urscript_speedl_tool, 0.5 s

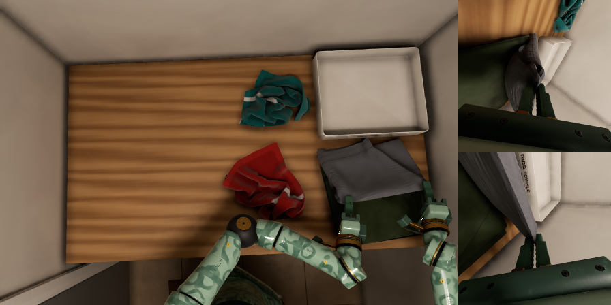R 574 1068 48, 16 51 85, -10 -84 53, 6. L 348 1077 5, 20 51 84, -12 -83 54, 8. Base. Camera 2025, 0 99 14, 100 0 0

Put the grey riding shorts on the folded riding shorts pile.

speedl(in_tool([-0.016, -0.061, -0.040, 0.06, 0.01, -0.03]), a=5) # right
rq_move(244) # right
speedl(in_tool([-0.016, -0.061, -0.042, 0.06, -0.04, -0.03]), a=5) # left
rq_move(242) # left
set_base([0.000, 0.000, 0.000])
